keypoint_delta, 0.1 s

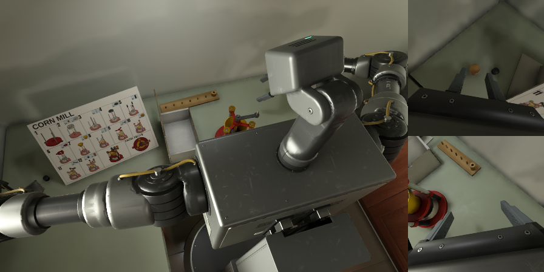R 290 992 820, -60 79 15, 24 0 97, 108. L -660 1053 349, -46 77 44, 69 0 72, 44. Base. Camera 1128, 2 87 50, 100 -2 0

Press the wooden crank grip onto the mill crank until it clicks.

R500500500 L498508498500499501500499501 B500500500
